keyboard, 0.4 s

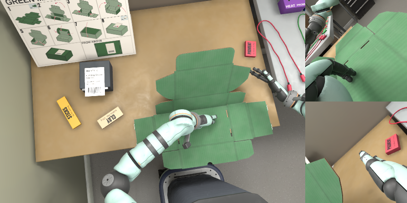R 379 885 230, -100 1 -9, -8 34 94, 23, tips 47 87 62, 22 120 81, 4 125 91. L 193 977 106, 3 100 1, -96 3 -27, 81, tips 14 7 103, 18 -89 104, 4 -86 105. Base. Camera 1810, 0 98 20, 100 0 0

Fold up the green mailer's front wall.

R> d22 f15 s66 i12 q5 l9 middle 0 -2 2 L> x2 thumb -1 2 0 middle 0 -4 0
